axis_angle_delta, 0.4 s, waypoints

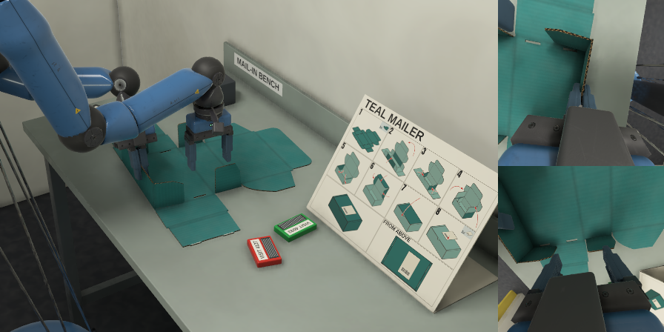R 504 -108 101, 0 0 -100, 100 1 0, 80. L 361 -27 54, 1 -34 -94, -100 -1 0, 7. Base. Camera -95 -1494 1055, 38 75 -54, 89 -45 1

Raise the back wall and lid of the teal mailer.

right position: 5.4 0.0 -3.4; rotation: 0.06 -0.83 -0.55 0.1
left position: 0.1 0.0 -0.4; rotation: 0.17 0.89 0.42 0.3; gripper: 0.1
base: 0.0 0.0 0.0
